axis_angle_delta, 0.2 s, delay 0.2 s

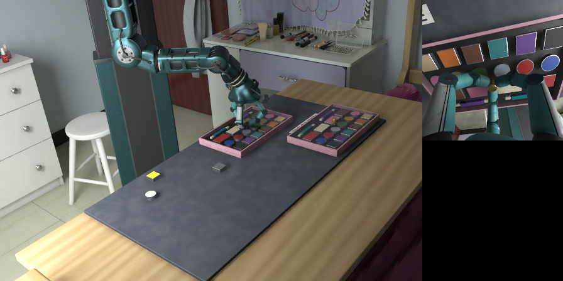R 174 313 34, 0 0 -100, -10 -100 0, 10, tips 0 -14 136, 11 7 136, -11 6 136. Base. Camera 1492 -46 730, -87 16 -47, 23 97 -10

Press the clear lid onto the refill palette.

position: 0.0 0.0 -0.4; rotation: 0.93 -0.33 -0.15 0.1; gripper: 0.0; thumb: 0.0 0.6 -0.4; index: -1.0 -0.5 -0.7; middle: 1.0 -0.5 -0.7
base: 0.0 0.0 0.0
